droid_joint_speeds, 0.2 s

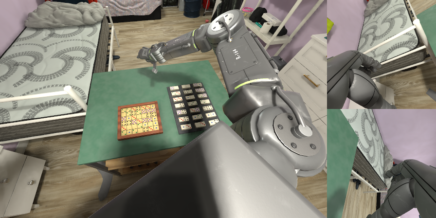R joints 96 43 -132 73 8 -14 67, 709 -324 943, 50 -35 -79, 75 63 20, 61, tips 13 -11 103, 13 89 104, 5 37 63, -8 34 55, -18 33 50. L joints -55 89 75 126 80 -76 36, 434 364 1134, 0 0 -100, -100 0 0, 81, tips 13 10 103, 18 -89 104, 3 -90 105, -11 -90 102, -24 -88 86. Torso joints 760. Base. Head -35 57. Camera 112 -40 1417, 45 -31 -84, -57 -82 0

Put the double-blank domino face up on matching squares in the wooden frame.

[-0.45, 0.17, 0.39, -0.20, 0.77, -1.08, 1.87, 0.24, 0.000, 0.000, 0.000, 0.000, 0.000, 0.000, 0.000, 0.000, 0.000, 0.000, 0.000, 0.000, 0.000, 0.000, 0.000, 0.00, 0.01, 0.00, 0.00, 0.00, 0.00, 0.00, 0.00, 0.000, 0.000, 0.000, 0.000, 0.000, 0.000, 0.000, 0.000, 0.000, 0.000, 0.000, 0.000, 0.000, 0.000, 0.000, 0.001, 0.000, 0.000, 0.00, 0.00, 0.00]
